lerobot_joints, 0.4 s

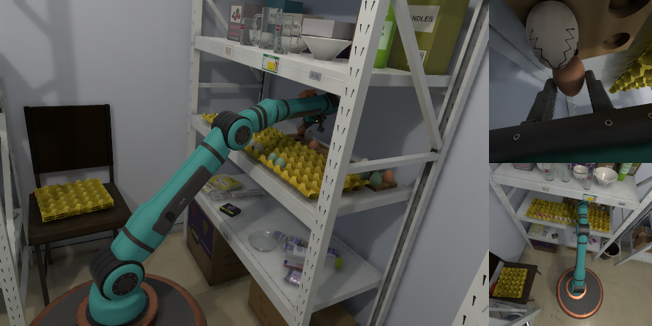R joints 63 40 48 44 83 -81, 650 -822 962, 68 19 -71, -27 96 0, 40. Base. Camera -827 -140 1410, 89 -24 -39, -22 -97 10
{"j1.pos": 63.2, "j2.pos": 40.2, "j3.pos": 48.1, "j4.pos": 44.3, "j5.pos": 83.3, "j6.pos": -81.1, "grip.pos": 37, "forward.pos": 0.0, "left.pos": 0.0, "turn_left.pos": 0.0}

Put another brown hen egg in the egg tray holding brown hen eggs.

{"j1.pos": 59.8, "j2.pos": 34.4, "j3.pos": 53.8, "j4.pos": 43.9, "j5.pos": 81.0, "j6.pos": -78.6, "grip.pos": 34, "forward.pos": -0.2, "left.pos": 0.0, "turn_left.pos": 0.0}
